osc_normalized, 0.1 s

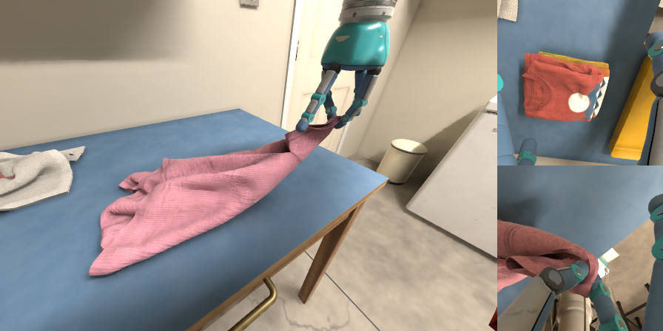R 334 -309 150, 1 0 -100, -100 -9 -1, 0, tips 0 1 123, 75 0 122, 0 10 126, -83 0 119. L 379 411 319, 0 0 -100, -50 -86 0, 126, tips 0 73 123, 93 0 112, 0 -72 123, -93 0 112. Base. Head -29 34. Camera 154 -42 246, 72 -39 -57, -48 -88 0

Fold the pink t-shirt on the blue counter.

[-0.006, -0.009, -0.014, 0.000, 0.000, 0.000, 1.00, 0.000, 0.000, 0.000, 0.000, 0.000, 0.000, 0.000, 0.000, 0.000, 0.000, 0.000, 0.000, 0.000, 0.000, 0.000, 0.000, 0.000, 0.000, -1.00, 0.000, 0.000, 0.000, 0.000, 0.000, 0.000, 0.000, 0.000, 0.000, 0.000, 0.000, 0.000, 0.000, 0.000, 0.000, 0.000, 0.000]
